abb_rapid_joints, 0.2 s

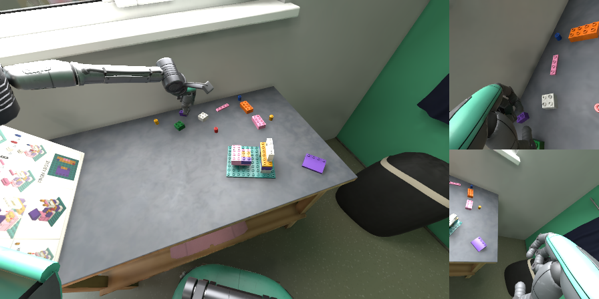R joints 62 113 -17 138 103 -71 40, 379 -298 356, 1 0 -100, 100 0 1, 28, tips 16 17 107, 16 76 108, 7 43 74, -10 40 66, -22 40 59. L joints 110 44 -120 81 62 -47 54, 669 280 80, -2 17 -99, -100 -3 2, 14, tips 17 -26 106, 18 -68 108, 6 -43 74, -10 -40 66, -21 -39 59. Torso joints 173. Base. Head 12 40. Camera 174 18 508, 59 16 -79, 20 -98 -5
T_ROB_R: MoveAbsJ [62.1,113.3,-17.0,138.4,102.9,-70.9,40.5], vmax, fine, tool0;
T_ROB_R: g_MoveTo 27.5;
T_ROB_R: Set_thumb [16.0,17.2,106.7];
T_ROB_R: Set_index [16.3,76.1,107.7];
T_ROB_R: Set_middle [6.6,43.4,74.2];
T_ROB_R: Set_ring [-9.7,40.1,66.1];
T_ROB_R: Set_little [-21.7,39.6,59.2];
T_ROB_L: MoveAbsJ [110.2,43.9,-119.6,81.4,61.6,-47.4,54.1], vmax, fine, tool0;
T_ROB_L: g_MoveTo 14.4;
T_ROB_L: Set_thumb [17.4,-26.3,106.4];
T_ROB_L: Set_index [17.6,-68.0,107.8];
T_ROB_L: Set_middle [6.2,-43.4,74.2];
T_ROB_L: Set_ring [-9.7,-40.4,66.4];
T_ROB_L: Set_little [-21.3,-39.4,59.2];
Set_torso [173.0];
Set_base [0.0,0.0,0.0];
Set_head [12.0,39.9];

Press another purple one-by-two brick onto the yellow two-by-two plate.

T_ROB_R: g_MoveTo 27.7;
T_ROB_R: Set_thumb [15.3,16.7,106.7];
T_ROB_R: Set_index [16.3,75.7,107.7];
T_ROB_R: Set_middle [6.6,43.1,73.6];
T_ROB_R: Set_ring [-9.7,40.1,65.9];
T_ROB_R: Set_little [-21.5,39.6,59.2];
T_ROB_L: MoveAbsJ [106.9,41.4,-118.8,69.5,65.4,-42.7,42.6], vmax, fine, tool0;
T_ROB_L: g_MoveTo 14.7;
T_ROB_L: Set_thumb [17.3,-25.9,106.3];
T_ROB_L: Set_index [17.6,-68.0,107.7];
T_ROB_L: Set_middle [6.2,-43.4,73.5];
T_ROB_L: Set_ring [-10.5,-40.6,66.5];
T_ROB_L: Set_little [-21.0,-39.5,58.6];
